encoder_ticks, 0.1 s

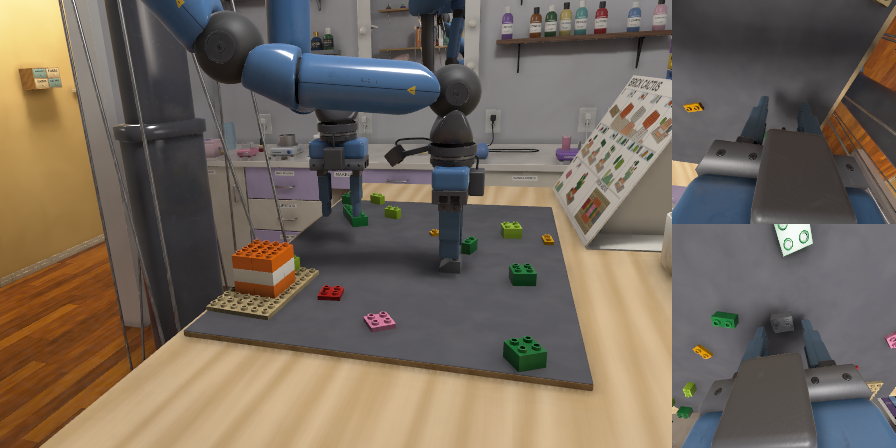R joints -38 31 52 1 -83 12, 483 109 52, 0 0 -100, 44 -90 0, 49. L joints -29 -21 119 0 -99 -32, 264 106 74, 0 0 -100, -88 -48 0, 43. Torso joints 832. Base. Camera 867 -552 321, -66 70 -29, 74 67 -5
1617,2398,2640,2054,1100,2184,49,1717,1812,3399,2051,925,1681,43,832,0,0,2048

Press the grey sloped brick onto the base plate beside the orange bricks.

1615,2401,2631,2054,1107,2185,49,1717,1812,3399,2051,925,1681,43,832,0,0,2048
